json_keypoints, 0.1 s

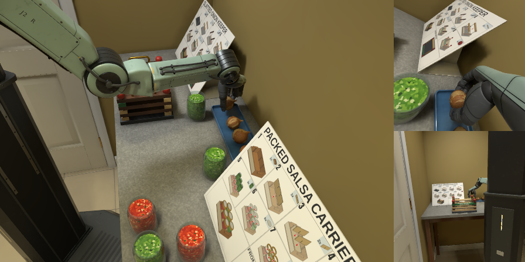R 443 534 63, 0 0 -100, 1 100 0, 43, tips 19 25 148, 30 87 150, 8 87 149, -14 50 69. Base. Camera 674 -303 711, -28 68 -68, 91 40 2
{"arm": {"points": [442.4, 533.6, 182.9, 442.4, 502.3, 62.9, 442.8, 565.6, 63.0], "thumb": [19.4, 24.8, 148.4], "index": [30.5, 87.4, 149.7], "middle": [8.1, 87.1, 149.5], "ring": [-13.6, 49.8, 69.2]}, "base": [0.0, 0.0, 0.000]}

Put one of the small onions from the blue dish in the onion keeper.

{"arm": {"points": [420.3, 534.4, 221.8, 420.0, 509.0, 102.0, 422.9, 557.9, 101.6], "thumb": [20.5, 39.7, 145.5], "index": [29.5, 78.8, 147.9], "middle": [8.0, 80.5, 147.7], "ring": [-13.6, 50.3, 68.0]}, "base": [-0.1, 0.0, 0.000]}
